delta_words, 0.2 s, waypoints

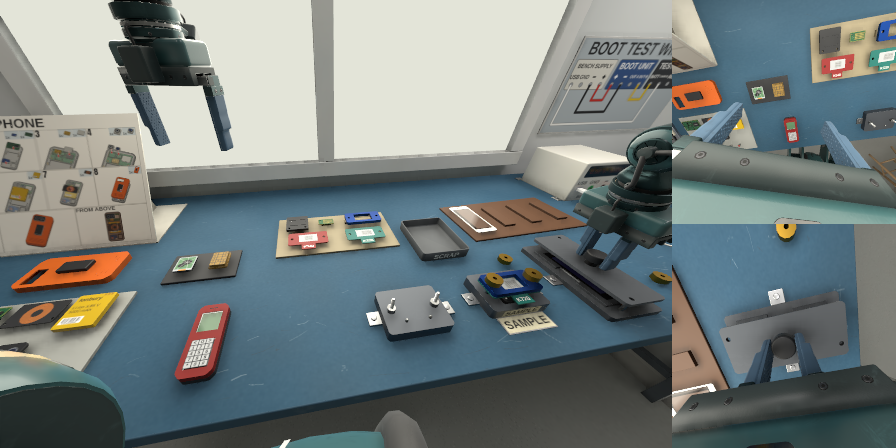R 493 291 314, 17 98 2, 16 -1 -99, 31. L -228 91 367, 0 100 0, 97 0 -23, 110. Base. Head 13 35. Camera 349, 0 57 82, 100 0 0

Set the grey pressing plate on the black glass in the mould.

R down 5 near 1 close 10 L right 0 B500500500
